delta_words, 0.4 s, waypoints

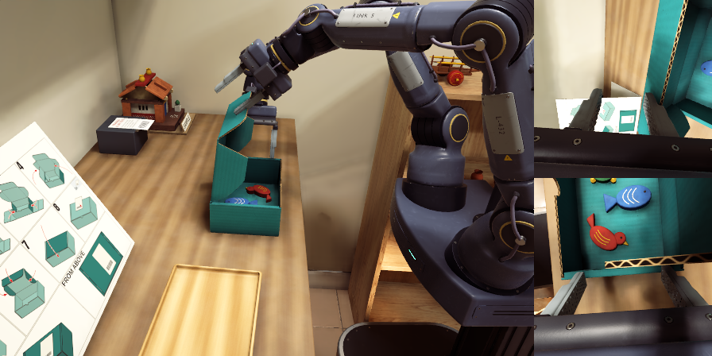R -14 478 986, -1 92 -40, -100 0 3, 92. L -62 287 845, -75 66 2, 66 75 -2, 51. Base. Camera 1393, 3 49 87, 100 -5 0

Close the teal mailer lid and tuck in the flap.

R right 1 down 12 tipaway 1 open 1 L left 8 down 33 away 1 tipnear 1 tipright 19 open 1 B500500501
